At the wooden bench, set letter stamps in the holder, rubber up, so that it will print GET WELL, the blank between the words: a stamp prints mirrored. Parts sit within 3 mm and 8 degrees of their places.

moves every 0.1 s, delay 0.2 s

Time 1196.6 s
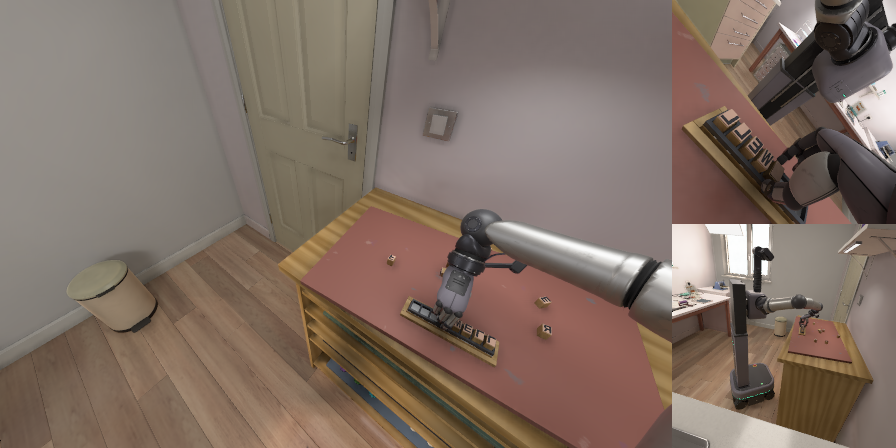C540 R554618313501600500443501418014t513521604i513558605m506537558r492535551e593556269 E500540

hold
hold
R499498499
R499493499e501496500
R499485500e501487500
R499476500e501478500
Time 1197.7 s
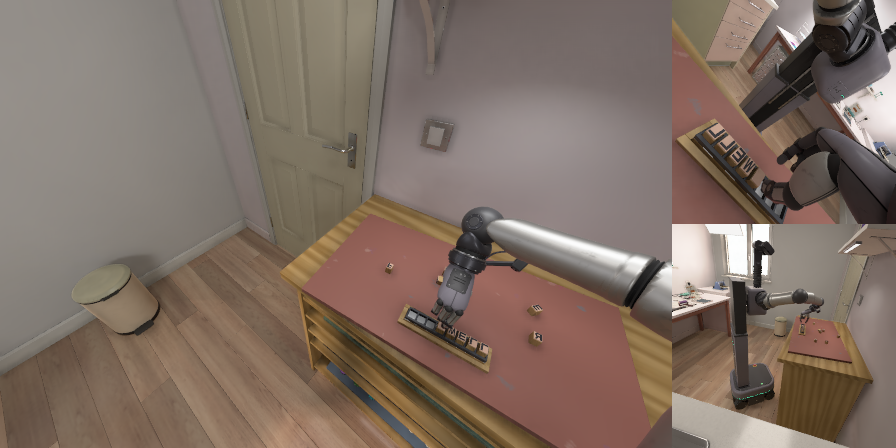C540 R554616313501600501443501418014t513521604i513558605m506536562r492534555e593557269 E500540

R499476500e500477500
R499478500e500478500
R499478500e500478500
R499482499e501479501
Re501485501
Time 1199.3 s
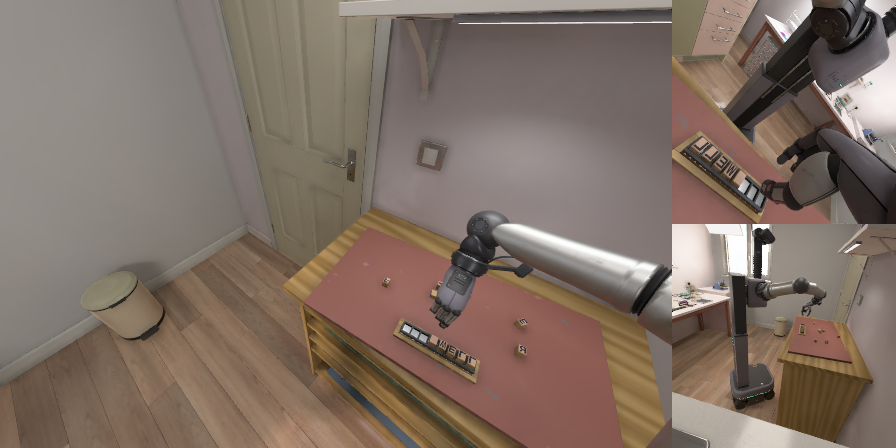C540 R555618315501600504433504426014t513521604i513558605m506536562r492534555e595557266 E500540

R502499513511535497500
R502499515511538496500
R502499516511541495500
R502499517510543494500
R502499519510545494500e505504486
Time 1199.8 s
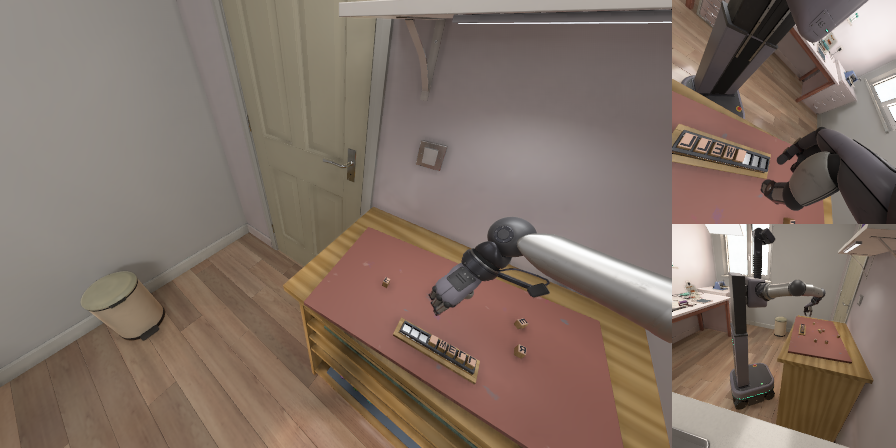C540 R557618321510598516408516465014t513521604i513558605m506536562r492534555e600560257 E500540

R503499520509546494500e502500492
R503499521509547495500
R503499521509548495500
R503499521509548495500
R503499522510548495500e485472516
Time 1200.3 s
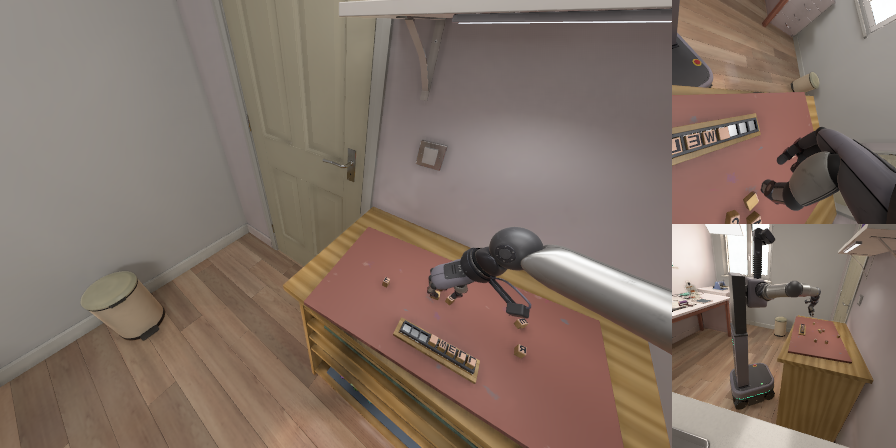C540 R559618329531594516408525531014t513521604i513558605m506536562r492534555e601560252 E500540

R503500522510547496500
R503503522511545496500
R503506521511543495500
R503512520511541495500
R503518519511539494500e470493541
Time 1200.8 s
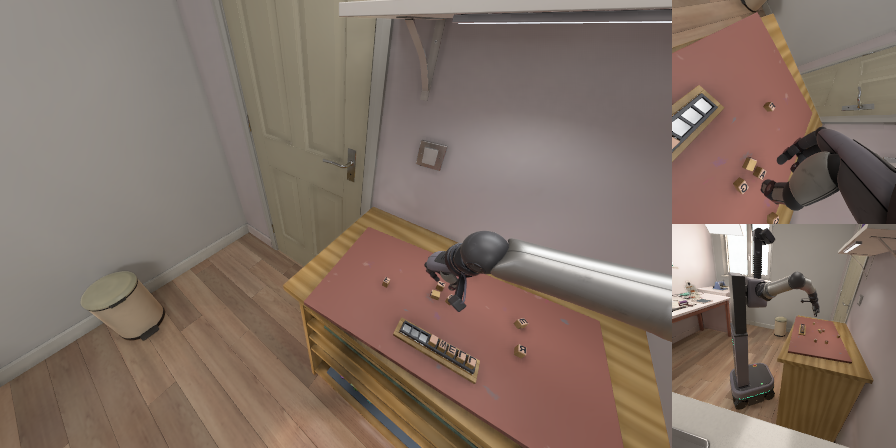C540 R562618337544590501451523584014t513521604i513558605m506536562r492534555e594549260 E500540

R503524518510536494500
R503528518509533493500
R502531516508530493500
R502532514507527493500
R501530512506523493500
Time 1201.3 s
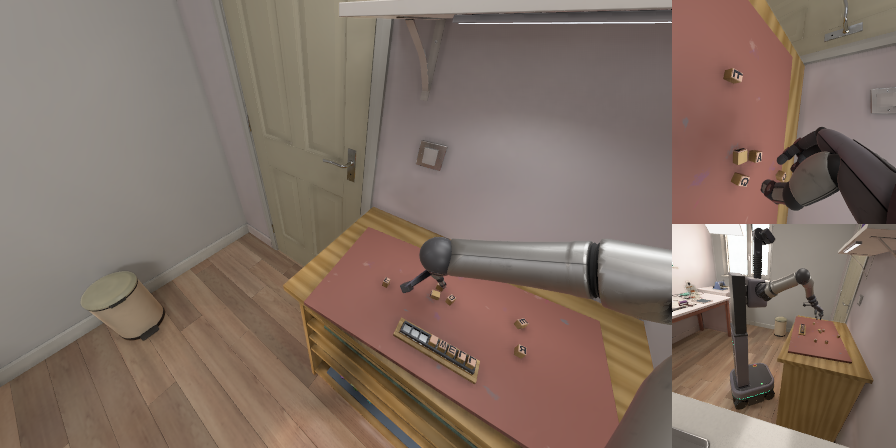C540 R564627345549586487505512599014t513521604i513558605m506536562r492534555e581545277 E500540

R502527510505520494500
R501522507503515495500
R500516504502510497500
R499509502501505498500
hold
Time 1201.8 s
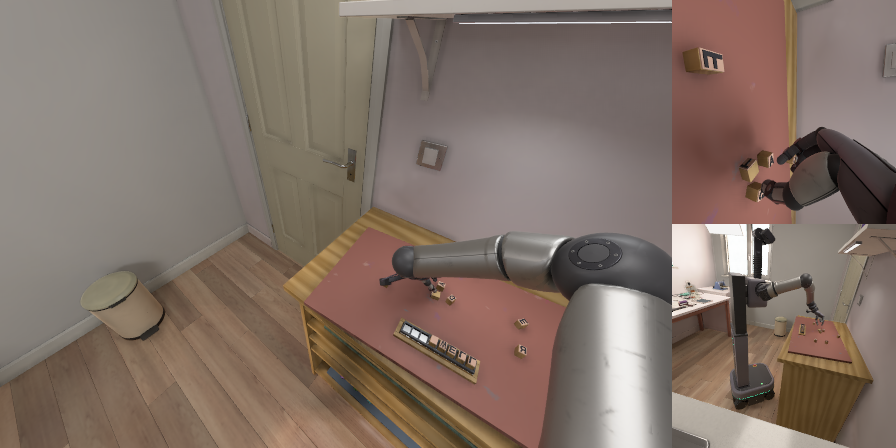C540 R565639350551583477539502592014t513521604i513558605m506536562r492534555e569553291 E500540

hold
hold
R501504498e503505500
R502510497
R503515497
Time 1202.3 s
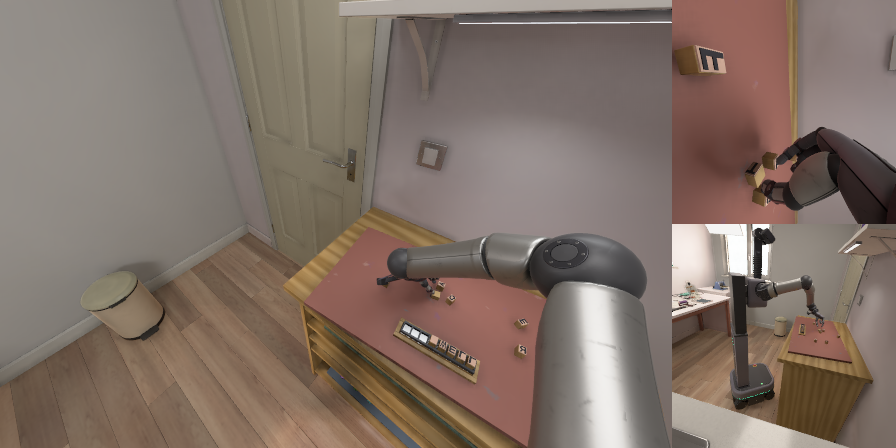C540 R565641350552582475543500590014t513521604i513558605m506536562r492534555e567555293 E500540

R504516497
R503514497
R502511497
R501507498
hold
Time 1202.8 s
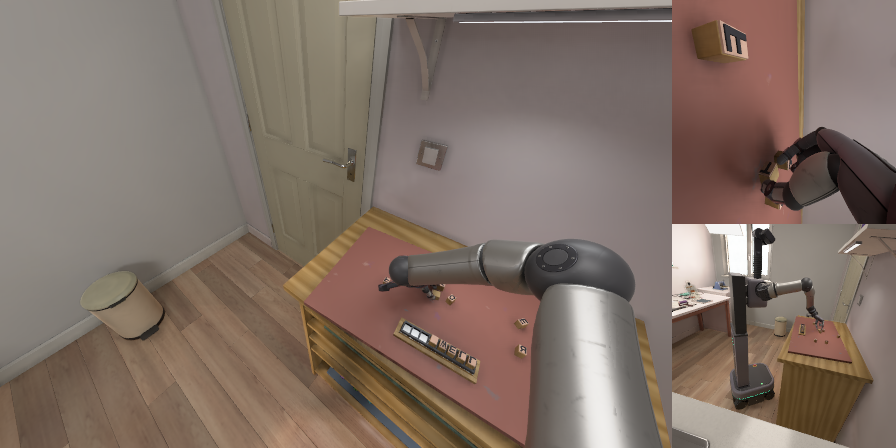C540 R567647349552582475543500590014t513521604i513558605m506536562r492534555e567558294 E500540

hold
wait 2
Rt500504500i500497500
hold
hold
Ri500499500
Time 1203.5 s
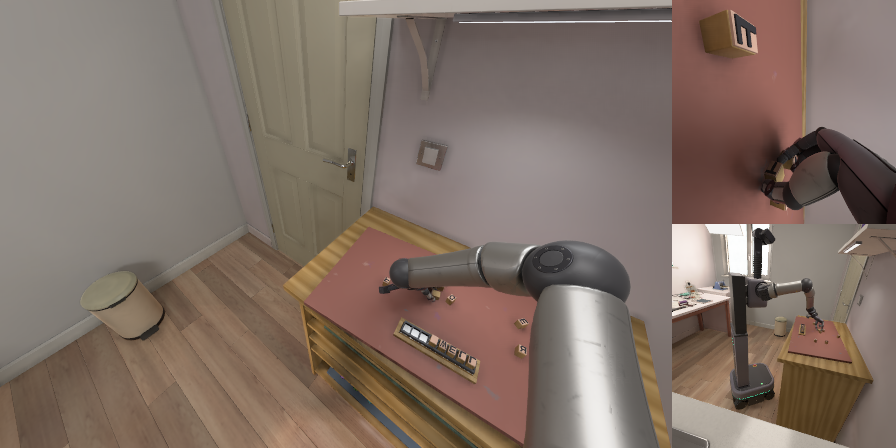C540 R567649349552582475543500590012t513522604i513557605m506536562r492534555e567559295 E500540

Rt500505499i500495499m500501498r500500498
Rt500506499i501494499m500500497
Rr500500497
R499499500t500506499i501495499m500500497
Ri500494499r500500498
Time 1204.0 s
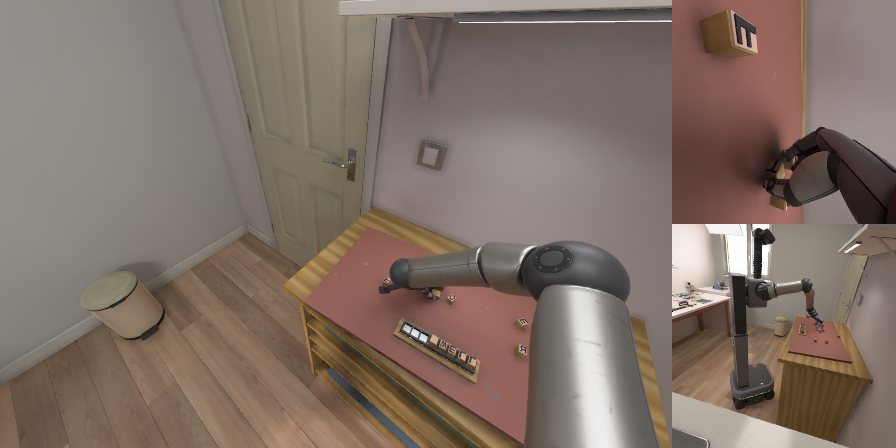C540 R567649349552582475543500590008t513525604i513554605m506536560r492534554e567559295 E500540

Rm500500497r500500498
Rt501506498r500500498
hold
Rt501504499i501496499m500501499r500501498
Rt500503499i501497499
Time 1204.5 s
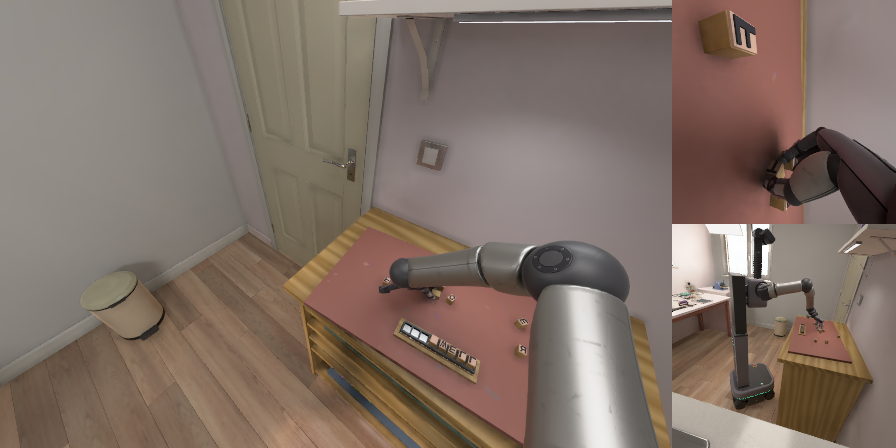C540 R567649349552582475543500590007t513526604i513554605m506536556r492534551e567559295 E500540

Ri501496499m500500501r500501500
R499495499t500504499
R499489499t500506499i500494499
R499481499t500507499m500501499r500500499
R499476499501499500500i501493498
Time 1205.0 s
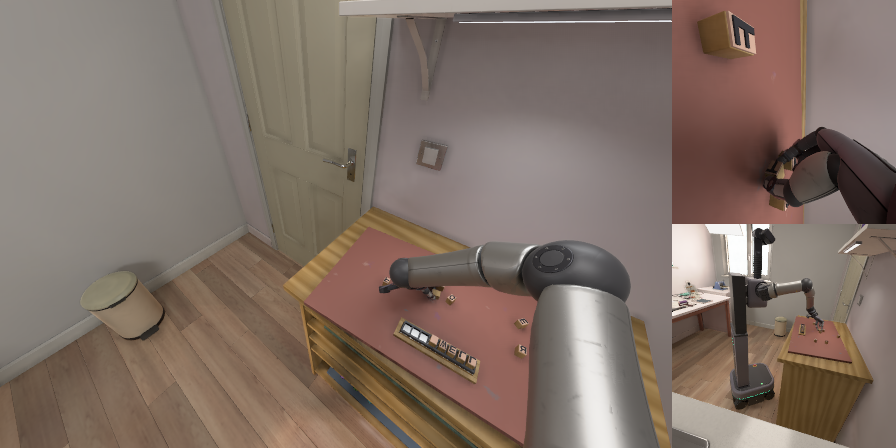C540 R567648349552582475543500590008t513525604i513554605m506537557r492535550e567559295 E500540

R498473498502499504500t500506499i501494498e513485487
R497472498505500509500t501504499i501495499e521485481
R495477496508500516500t500503499i500497499m500499501r500500501
R494483495510500523500m499499502r500500502
R492490494513499528500t500502499i500498499r500499503
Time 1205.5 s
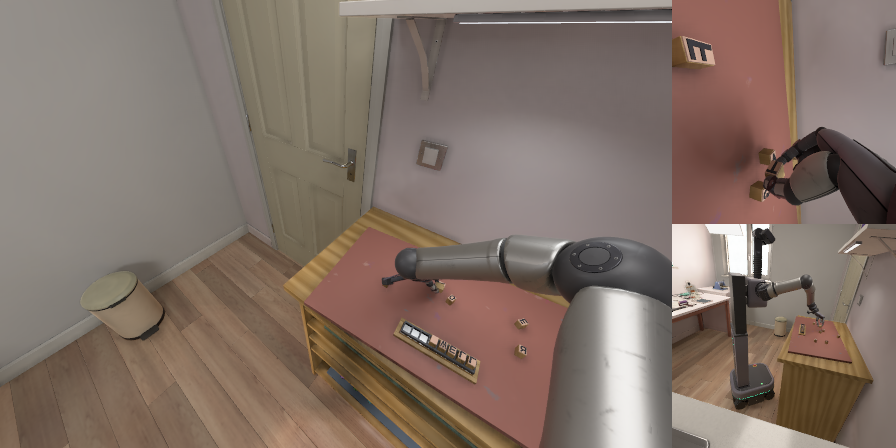C540 R567639349547586479542500591008t513525605i513554605m506538555r492535549e571553290 E500540

R491494494515499532500i500498500m500500502
R490497493516499535500t501505499i501496499
R490499492516499537500t501507499i501493499r500500499e547530452
R491502492516499537500i501492498m500500498
R491506493516499536500r500500498
